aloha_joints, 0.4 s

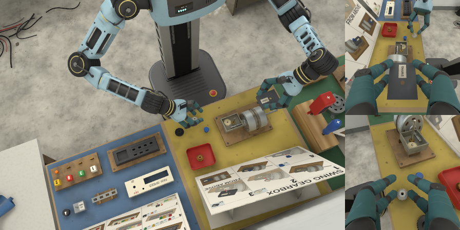R joints 19 56 -37 116 -100 54 -126, 446 -121 48, 25 67 -70, 94 -35 0, 20, tips 19 -19 130, 19 17 130, -19 18 130, -19 -19 130. L joints 42 28 -22 90 -99 98 -144, 518 116 162, -1 -69 -73, -100 1 0, 36, tips 19 26 131, 19 -26 131, -19 -33 132, -19 33 132. Torso joints 666. Base. Camera 826 -289 1165, -35 7 -93, 35 93 -7
[0.741, 0.486, -0.382, 1.574, -1.724, 1.712, -2.516, 0.32, 0.019, 0.026, 0.131, 0.019, -0.026, 0.131, -0.019, -0.033, 0.132, -0.019, 0.033, 0.132, 0.333, 0.974, -0.637, 2.028, -1.746, 0.934, -2.191, 0.18, 0.019, -0.019, 0.130, 0.019, 0.017, 0.130, -0.019, 0.018, 0.130, -0.019, -0.019, 0.130, 0.666, 0.000, 0.000, 0.000]

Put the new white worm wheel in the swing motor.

[0.741, 0.486, -0.382, 1.575, -1.724, 1.712, -2.516, 0.32, 0.019, 0.026, 0.131, 0.019, -0.026, 0.131, -0.019, 0.011, 0.114, -0.019, -0.011, 0.113, 0.321, 0.965, -0.649, 2.008, -1.756, 0.917, -2.211, 0.06, 0.019, -0.012, 0.131, 0.019, 0.010, 0.131, -0.019, 0.011, 0.131, -0.019, -0.013, 0.131, 0.666, 0.000, 0.000, 0.000]
